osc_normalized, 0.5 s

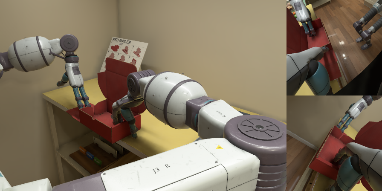R 687 114 876, 10 -5 -99, 12 99 -4, 87, tips 21 4 154, 30 112 154, 6 111 155. L 635 466 922, -18 38 -91, -5 92 40, 119, tips 13 37 139, 38 -178 119, 3 -191 124. Base. Camera 141 -510 1377, 66 64 -40, 70 -72 0

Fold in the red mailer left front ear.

[0.000, 0.000, 0.000, 0.000, 0.000, 0.000, -0.54, 0.000, 0.000, 0.000, 0.000, 0.000, 0.000, 0.000, 0.000, 0.000, 0.085, -0.114, -0.027, 0.003, -0.060, -0.090, -1.00, 0.000, 0.000, 0.000, -0.001, -0.019, -0.030, 0.027, -0.003, -0.011, 0.000, 0.000, 0.000]
